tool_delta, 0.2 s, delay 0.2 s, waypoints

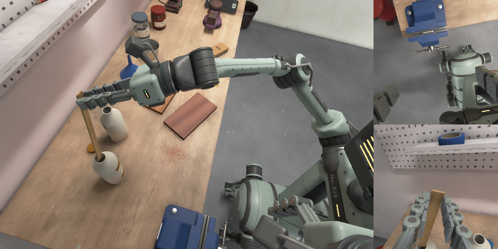R -175 330 239, -94 34 -9, 3 34 94, 20. L 165 335 -40, 0 100 0, 23 0 97, 116. Camera 695, 8 87 49, 100 -9 0

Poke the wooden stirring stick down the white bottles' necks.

R479454508488500471480 L500500500
